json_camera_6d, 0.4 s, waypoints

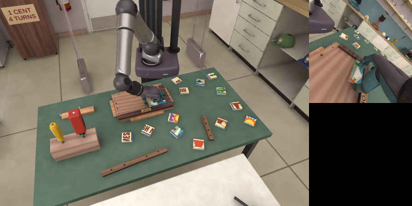R -3 -9 1092, 18 63 75, 93 -36 8, 59, tips 15 9 125, 24 83 126, 6 84 125, -10 40 66, -22 39 59. Base. Camera 1675, 0 -69 -73
{"arm": {"position": [-0.003, -0.009, 1.092], "rotation": [-0.326, -0.685, 0.651, 0.928, -0.364, 0.081], "gripper": 0.059, "thumb": [0.015, 0.009, 0.125], "index": [0.024, 0.083, 0.126], "middle": [0.006, 0.084, 0.125], "ring": [-0.010, 0.040, 0.066], "little": [-0.022, 0.039, 0.059]}, "base": [0.000, 0.000, 0.000]}

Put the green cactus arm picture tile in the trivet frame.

{"arm": {"position": [0.004, -0.023, 1.081], "rotation": [-0.308, -0.690, 0.655, 0.940, -0.325, 0.100], "gripper": 0.058, "thumb": [0.015, 0.010, 0.125], "index": [0.024, 0.084, 0.126], "middle": [0.006, 0.084, 0.125], "ring": [-0.010, 0.040, 0.066], "little": [-0.021, 0.039, 0.059]}, "base": [0.000, 0.000, 0.000]}
